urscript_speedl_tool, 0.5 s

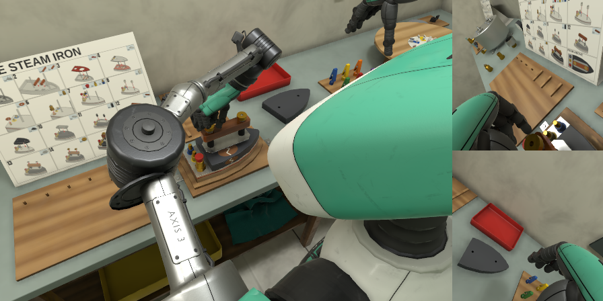R 319 352 651, 0 100 0, -45 0 89, 96, tips 15 -12 123, 21 106 124, 4 106 125, -13 107 122, -28 104 102. L -51 501 529, -5 100 -1, 97 5 24, 18, tips 15 -24 124, 15 -70 126, 6 -43 69, -10 -41 61, -21 -40 55. Base. Camera 655, -1 75 67, 100 2 0

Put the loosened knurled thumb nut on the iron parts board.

speedl(in_tool([0.000, 0.000, 0.000, 0.00, 0.00, 0.00]), a=5) # right
rq_move(0) # right
set_thumb([0.000, 0.000, 0.000]) # right
set_index([0.000, 0.000, 0.000]) # right
set_middle([0.000, 0.000, 0.000]) # right
set_ring([0.000, 0.000, 0.000]) # right
set_little([0.000, 0.000, 0.000]) # right
speedl(in_tool([0.002, 0.000, 0.000, 0.00, 0.09, 1.68]), a=5) # left
rq_move(207) # left
set_thumb([0.000, 0.000, 0.000]) # left
set_index([0.000, 0.000, 0.000]) # left
set_middle([0.000, -0.001, 0.005]) # left
set_ring([0.000, 0.003, 0.004]) # left
set_little([0.003, 0.004, 0.005]) # left
set_base([0.000, 0.000, 0.000])
